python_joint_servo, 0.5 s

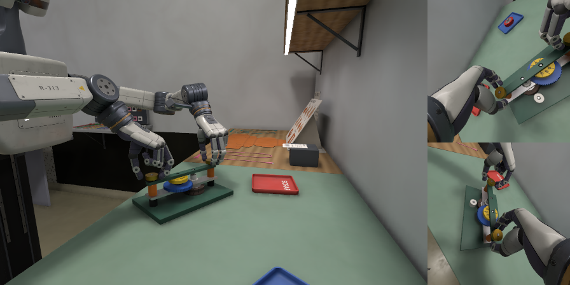R joints 85 42 -88 120 55 -69 59, 508 -72 922, 0 0 -100, 91 42 0, 37, tips 15 21 124, 24 73 125, 6 73 126, -10 41 64, -21 39 59. L joints 76 36 -74 91 71 -63 13, 626 88 922, -1 1 -100, -76 65 1, 37, tips 16 -21 124, 24 -72 125, 6 -73 125, -10 -41 64, -21 -39 59. Torso joints 638. Base. Camera 781 -603 1121, -20 96 -20, 98 20 0
right.servo_j([1.480, 0.738, -1.535, 2.098, 0.965, -1.209, 1.026])
right.gripper.move(0.037)
right.move_thumb(0.015, 0.021, 0.124)
right.move_index(0.024, 0.073, 0.125)
right.move_middle(0.006, 0.073, 0.126)
right.move_ring(-0.010, 0.041, 0.064)
right.move_little(-0.021, 0.039, 0.059)
left.servo_j([1.333, 0.622, -1.287, 1.586, 1.238, -1.092, 0.233])
left.gripper.move(0.037)
left.move_thumb(0.016, -0.021, 0.124)
left.move_index(0.024, -0.072, 0.125)
left.move_middle(0.006, -0.073, 0.125)
left.move_ring(-0.010, -0.041, 0.064)
left.move_little(-0.021, -0.039, 0.059)
torso.move(0.638)
base.move(0.000, 0.000, 0.000)

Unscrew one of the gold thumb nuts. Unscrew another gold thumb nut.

right.servo_j([1.489, 0.452, -1.550, 1.998, 0.907, -1.859, 1.947])
right.gripper.move(0.026)
right.move_thumb(0.015, 0.026, 0.124)
right.move_index(0.024, 0.069, 0.125)
right.move_middle(0.007, 0.066, 0.126)
right.move_ring(-0.010, 0.041, 0.065)
right.move_little(-0.021, 0.039, 0.060)
left.servo_j([1.337, 0.450, -1.181, 1.121, 1.804, -1.398, -1.037])
left.gripper.move(0.028)
left.move_thumb(0.015, -0.025, 0.124)
left.move_index(0.024, -0.068, 0.125)
left.move_middle(0.007, -0.069, 0.125)
left.move_ring(-0.010, -0.040, 0.066)
left.move_little(-0.021, -0.039, 0.060)
